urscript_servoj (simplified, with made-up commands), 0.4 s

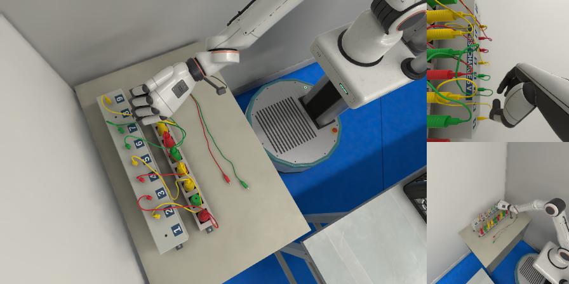R joints 8 37 101 -11 -38 -30, 862 -89 232, 69 -45 -57, 67 69 26, 8, tips 25 46 155, 25 87 157, 9 62 105, -14 57 94, -30 55 85. Torso joints 580. Base. Camera 849 273 891, -20 -25 -95, -89 45 7
servoj([0.1450, 0.6519, 1.7660, -0.1997, -0.6609, -0.5267])
rq_move(241)
set_thumb([0.025, 0.046, 0.155])
set_index([0.025, 0.087, 0.157])
set_middle([0.009, 0.062, 0.105])
set_ring([-0.014, 0.057, 0.094])
set_little([-0.030, 0.055, 0.085])
set_torso([0.580])
set_base([0.000, 0.000, 0.0000])

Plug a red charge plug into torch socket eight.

servoj([0.3312, 0.4920, 1.9059, -0.7208, -0.5952, -0.0299])
rq_move(240)
set_middle([0.009, 0.062, 0.106])
set_base([0.000, 0.000, 0.0001])
